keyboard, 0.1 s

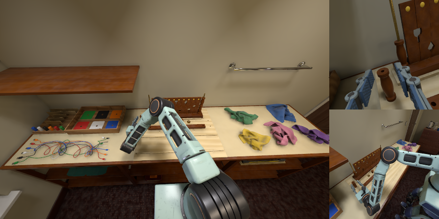R -199 690 586, 10 21 97, 100 0 -10, 46. Base. Camera 814, 0 70 71, 100 0 0

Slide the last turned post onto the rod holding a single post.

> f6 w3 q2
